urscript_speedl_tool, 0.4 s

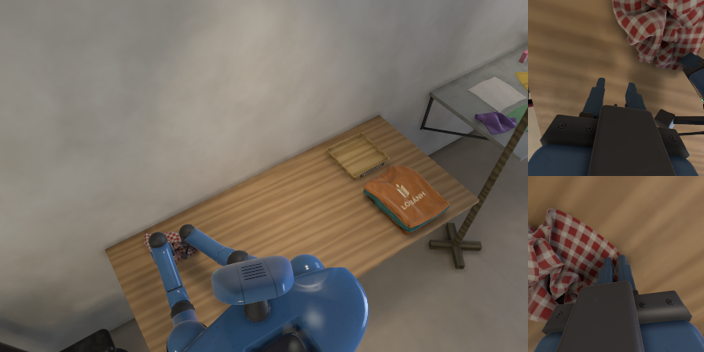R -402 1925 1156, 0 97 24, 100 2 -5, 12. L -513 1835 1022, -5 99 9, 85 0 53, 37. Base. Camera 2741, -2 77 64, 100 3 0

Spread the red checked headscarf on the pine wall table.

speedl(in_tool([0.002, -0.005, 0.001, 0.01, 0.00, -0.01]), a=5) # right
rq_move(243) # right
speedl(in_tool([0.000, 0.000, 0.000, 0.00, 0.00, 0.00]), a=5) # left
rq_move(154) # left
set_base([0.000, 0.000, 0.000])
